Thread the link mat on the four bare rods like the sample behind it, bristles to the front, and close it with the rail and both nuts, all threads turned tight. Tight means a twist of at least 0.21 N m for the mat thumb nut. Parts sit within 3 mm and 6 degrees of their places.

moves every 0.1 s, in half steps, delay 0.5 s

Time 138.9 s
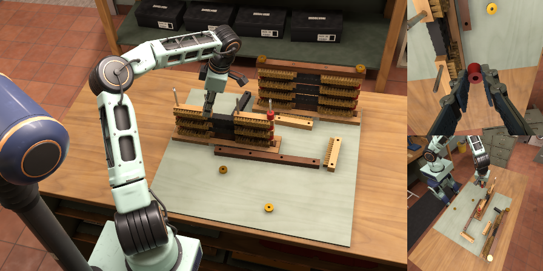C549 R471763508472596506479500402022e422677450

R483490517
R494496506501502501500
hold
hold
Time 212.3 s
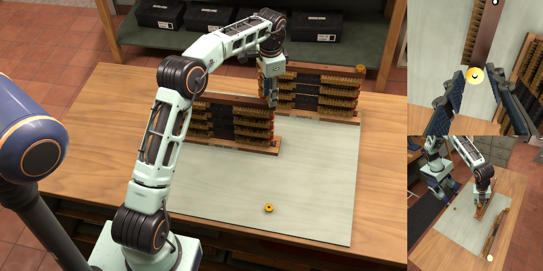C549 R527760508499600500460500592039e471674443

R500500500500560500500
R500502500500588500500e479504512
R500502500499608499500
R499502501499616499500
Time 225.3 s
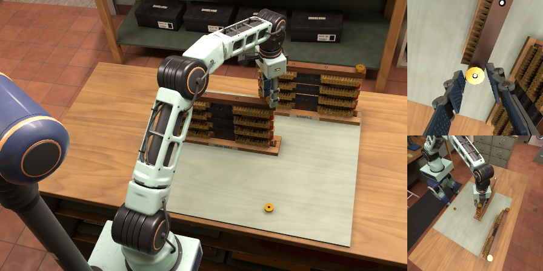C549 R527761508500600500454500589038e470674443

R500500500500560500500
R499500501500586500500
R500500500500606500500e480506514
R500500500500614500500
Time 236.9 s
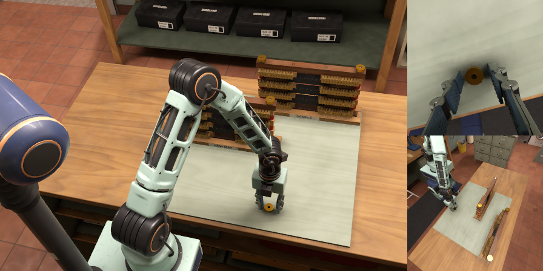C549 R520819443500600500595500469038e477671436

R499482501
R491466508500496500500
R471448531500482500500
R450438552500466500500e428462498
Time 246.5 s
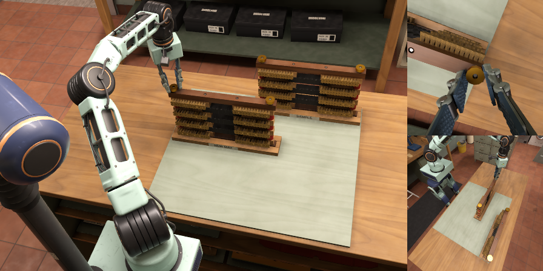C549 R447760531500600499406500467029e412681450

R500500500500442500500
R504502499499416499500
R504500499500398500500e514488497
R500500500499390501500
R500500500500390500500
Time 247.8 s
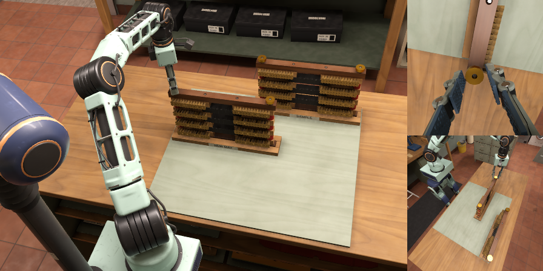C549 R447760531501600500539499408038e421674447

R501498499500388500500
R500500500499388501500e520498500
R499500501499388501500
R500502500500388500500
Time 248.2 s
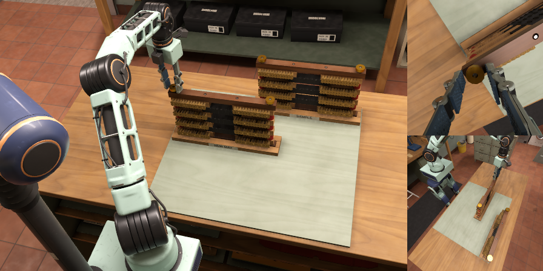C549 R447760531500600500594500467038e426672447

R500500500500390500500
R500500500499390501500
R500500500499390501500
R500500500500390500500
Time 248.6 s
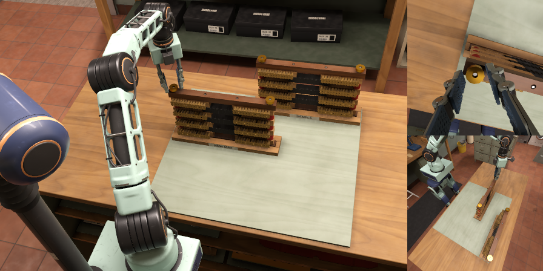C549 R447760531500600500588500548038e431671446

R500498500501388501500e517496497
R500498500501390501500
R500500500500390500500
R500500500500392500500
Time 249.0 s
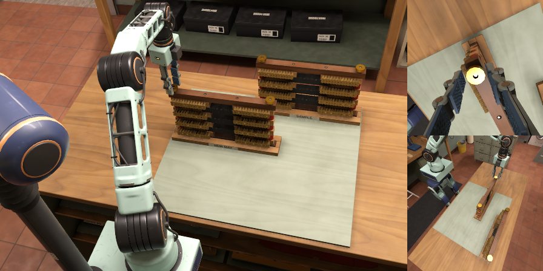C549 R447760531500600499523501597038e437670446

R500502500499408501500
R500500500500430500500
R500500500500460500500
R500500500500486500500
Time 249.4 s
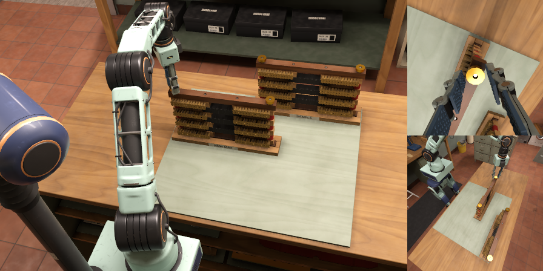C549 R447760531500600500443500582038e441669446

hold
hold
R500498500500530500480
R500498500500562500500
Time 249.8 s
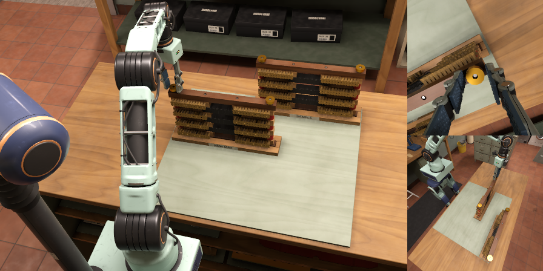C549 R447760531500600500409500542038e444669446

R500500500500586500500
R500500500501606499500e472498500
R500500500501614499500
R500500500500616500500
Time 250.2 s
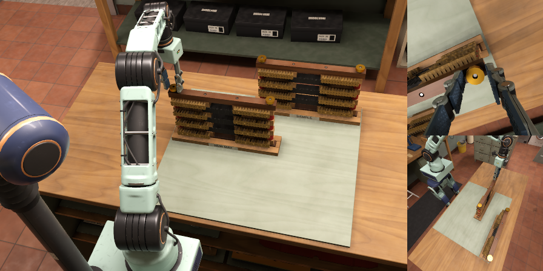C549 R447760531500600499413500549037e444669446

R500500500500614500500
R500500500500616497500
R500500500499616499500
R500500500499616499500e470508504
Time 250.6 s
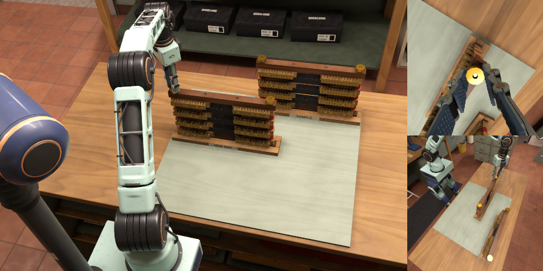C549 R447760531499600500480500598027e439669446

R500500497499614499500
R500500497499616499500
R499500499499614499500
R500500500499614499500
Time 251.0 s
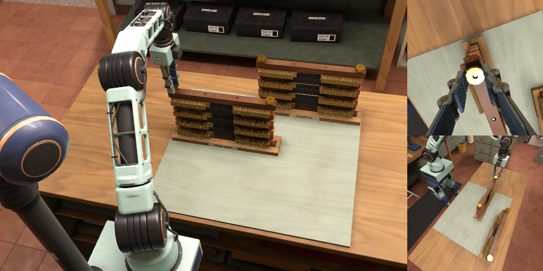C549 R447760531499600500554500584027e435670446

R500500500499616499500
R499500499499618499500e469512505
R499500499499616499500
R499500499499616499500
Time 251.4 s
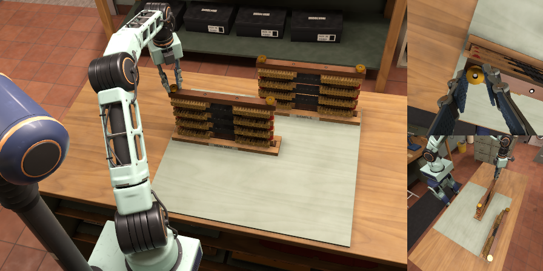C549 R447760531499600500599500514027e429671446

R497500500499614499500
R497500500499614499500
R497500500499616499500e472520505
R496500499499616499500
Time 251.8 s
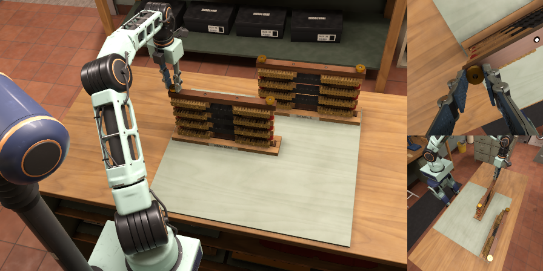C549 R447760531499600500566501425027e424673447

R496500499499616499500
R497500500499612499500
R497498500499600499500
R497498500500582500500
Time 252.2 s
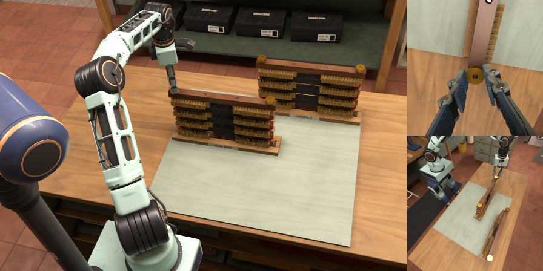C549 R447760531499600500496500400027e419676448

R497498500500566500500e486514505
R497498500500548500500
R497498500500526500500
R497498500500508500500
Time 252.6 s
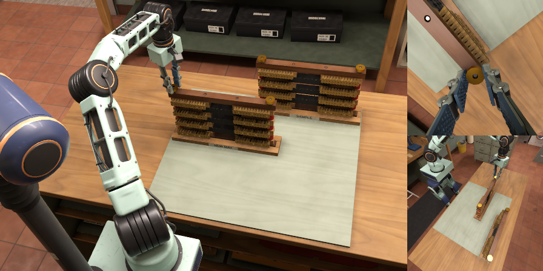C549 R447761531500600500424500434027e414679449

hold
hold
R499500501500472500511
R499500501499440501500
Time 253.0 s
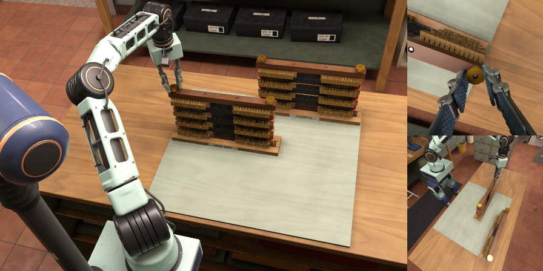C549 R447761531500600500406500467027e412681450

R501500499499414501500
R504500499500398500500
R500498500500390500500e514486495
R500500500500388500500
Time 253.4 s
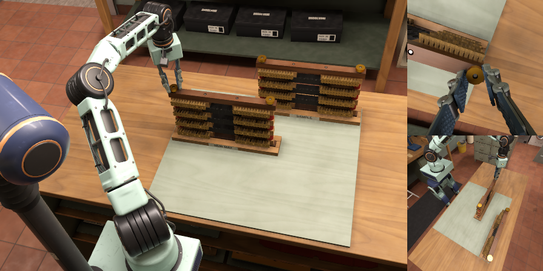C549 R447761531500600500408500461030e412681450

R501500501501388501500
R501500499501388501500
R500500500500390500500
R500500500500390500500e518492499
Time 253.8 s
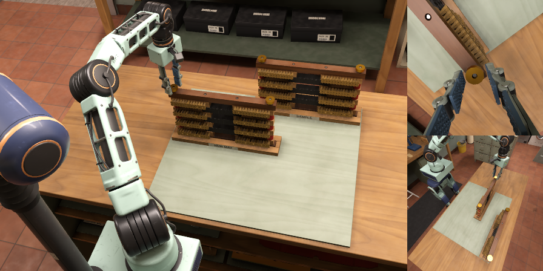C549 R447760531500600499457499410038e416678449

R500500500499390501500
R500500500499390501500
R500500500500388500500
R500498500500390500500
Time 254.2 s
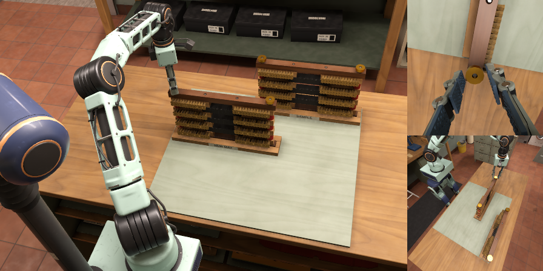C549 R447761531500600500539500408038e421674448

R500498500500390500500
R500500500500390500500
R500500500499390501500e518494499
R500500500499388501500
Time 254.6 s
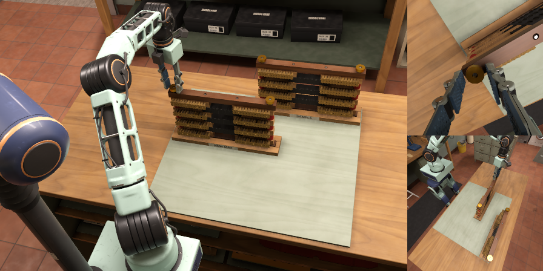C549 R447761531500600500595500468038e426672447

R500502500499388501500
R500500500501388501500
R500498500501390501500
R500500500500388500500
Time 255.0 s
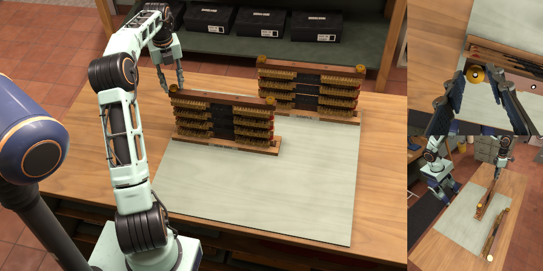C549 R447760531500600500588500547038e431670446

R500500500500390500500e517500500
R500500500499390501500
R500500500499390501500
R501500501500392500500
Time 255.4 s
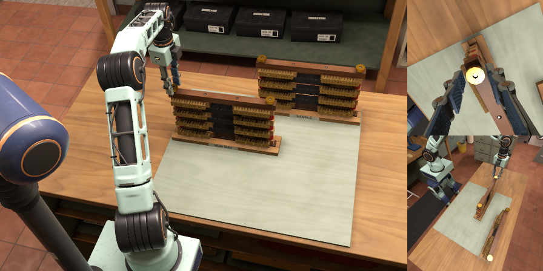C549 R447760531500600500523500597038e436669446

R500500500501408501500
R499500499501430501500
R500500500500460500500
hold
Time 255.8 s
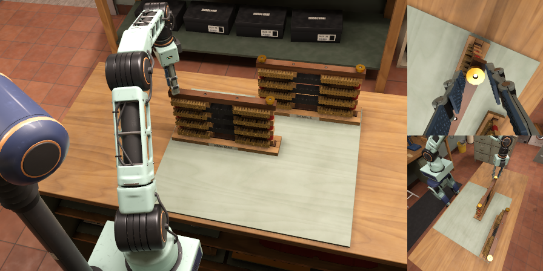C549 R447760531500600499435500576038e441669446

hold
hold
R500500500500530500480
R500500500500560500500
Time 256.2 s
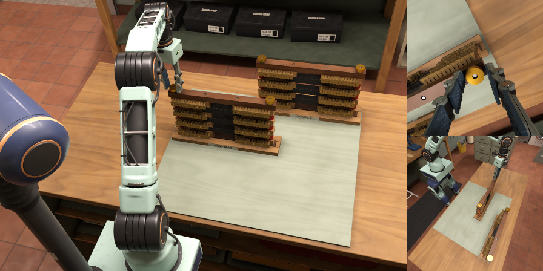C549 R447760531500600500409500542038e445669445

R499500499500586500500
R500500500500606500500e472498500
R500500500500614500500
R500500500500616497500
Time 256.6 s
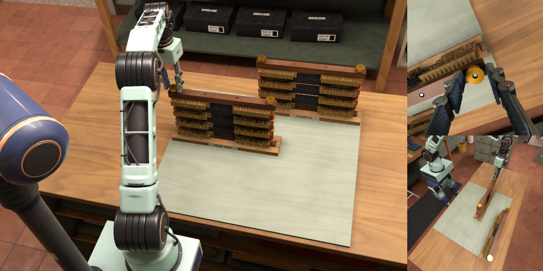C549 R447760531500600500413500549037e444669446

R500500500500618497500
R500500500500616500500
R500500500500616500500
R499500499499614499500e470506501
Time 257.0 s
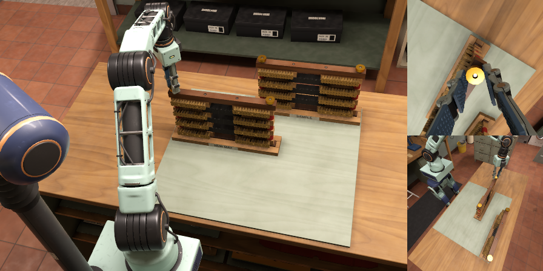C549 R447760531499600500469500595028e439669446

R499500499499616499500
R499500499499616499500
R499500499500616500500
R500500500501616499500
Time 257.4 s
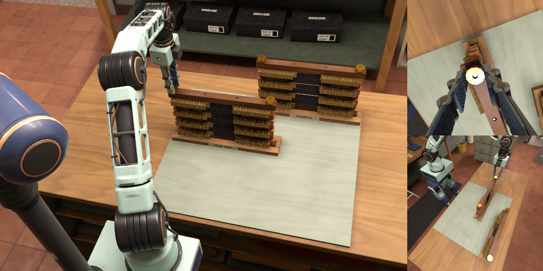C549 R447760531499600500553500585028e435670446

R500500500499614499500e470514504
R499500501499614499500
R497498500499616499500
R499498499499616499500
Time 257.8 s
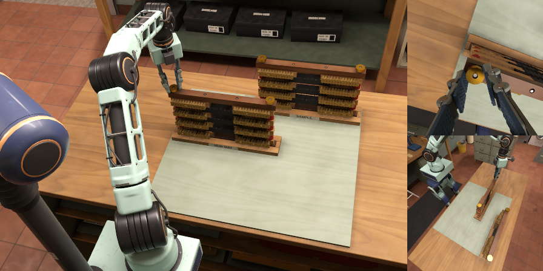C549 R447761531499600500600501502028e429671447

R499498499499616499500
R497498500499616499500
R497498500499616499500e472516505
R496498499499614499500
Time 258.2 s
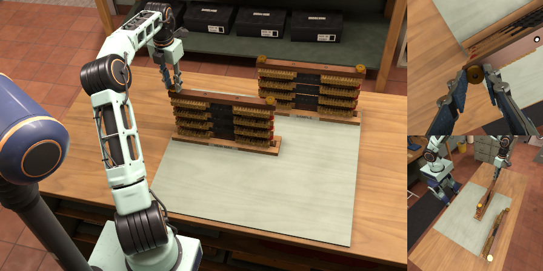C549 R447761531499600500574500433028e423673447

R497498500499614499500
R497498500500614500500
R497498500500600500500
R497498500500582500500e482516504
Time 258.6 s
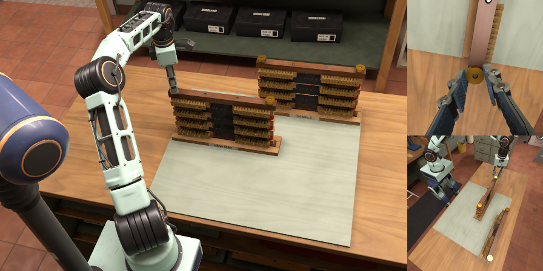C549 R447761531500600500496500400028e418676448

R497498500500564500500
R497498500500548500500
R497498500500526500500
R497498500500508500500
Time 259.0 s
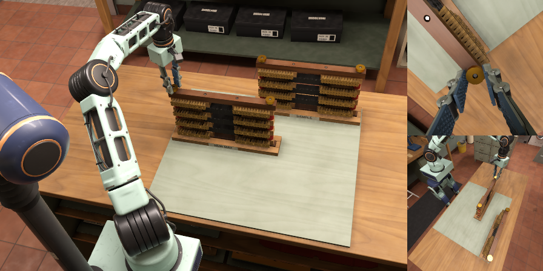C549 R447761531500600500424500435028e414679449

hold
hold
R497498500500472500510
R500498500500440500500
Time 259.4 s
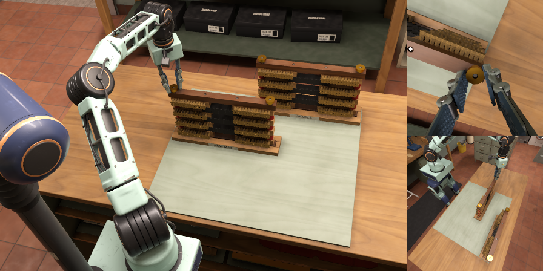C549 R447761531500600500406500467028e412681450

R500498500500414500500
R501502499500396500500
R500502500499390501500e518488496
R503500500500390500500
